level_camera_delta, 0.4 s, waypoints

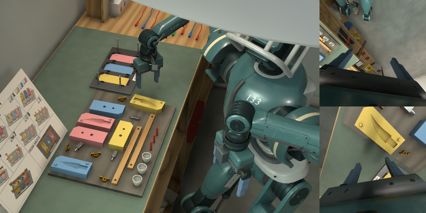R -5 1260 1565, 0 100 0, -86 0 -51, 69. L 217 992 855, 0 100 0, 42 0 -91, 110. Base. Camera 1336, 2 66 75, 100 -4 0

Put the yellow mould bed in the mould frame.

R502498438500436500500 L500499500 B500500500
